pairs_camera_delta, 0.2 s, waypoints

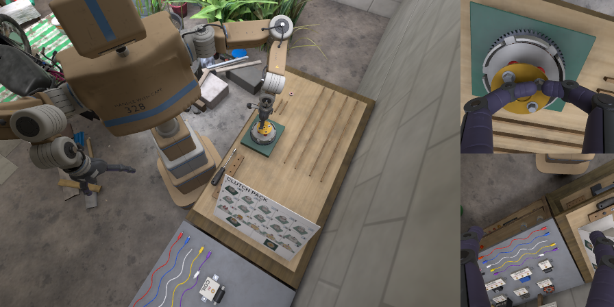R -386 89 724, 4 39 92, 87 -47 16, 126, tips 0 -74 146, 0 74 147. L 166 -155 1148, 4 38 92, 25 -90 36, 4, tips 0 13 130, 0 -8 131. Base. Camera 1961, -4 -39 -92

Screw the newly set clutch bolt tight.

R: position x=+0 y=+0 z=+0 | L: position x=+0 y=+1 z=+0 rotation rx=+1.2 ry=+11.5 rz=+27.7 grip=-4 thumb thumb_x=+0 thumb_y=-6 thumb_z=-3 index index_x=+0 index_y=+10 index_z=-6 | base forward=+0 left=+0 turn_left=+0.0
